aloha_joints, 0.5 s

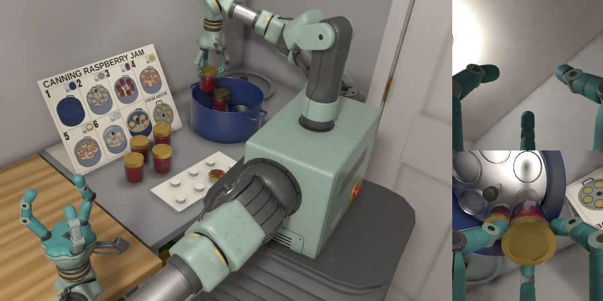R joints 92 52 -78 62 -139 126 126, 573 -467 204, 3 2 -100, 94 33 4, 52, tips 0 -33 146, 31 18 146, -29 17 146. L joints 39 77 -75 122 -1 149 -27, 302 391 394, 0 0 100, 11 -99 0, 72, tips 0 43 147, 38 -22 147, -39 -22 147. Torso joints 381. Base. Camera -213 763 926, 40 -71 -58, -85 -53 6
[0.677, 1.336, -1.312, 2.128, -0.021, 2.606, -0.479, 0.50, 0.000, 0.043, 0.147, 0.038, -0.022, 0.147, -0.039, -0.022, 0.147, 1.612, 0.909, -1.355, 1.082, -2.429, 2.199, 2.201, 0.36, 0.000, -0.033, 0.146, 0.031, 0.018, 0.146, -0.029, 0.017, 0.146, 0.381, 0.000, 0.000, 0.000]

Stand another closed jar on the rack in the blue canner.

[0.675, 1.337, -1.310, 2.128, -0.023, 2.609, -0.481, 0.51, 0.000, 0.043, 0.147, 0.038, -0.022, 0.147, -0.038, -0.022, 0.147, 1.397, 0.901, -1.260, 1.074, -2.397, 1.988, 2.313, 0.26, 0.000, -0.015, 0.140, 0.009, 0.005, 0.138, -0.007, 0.004, 0.137, 0.381, 0.000, 0.000, 0.000]
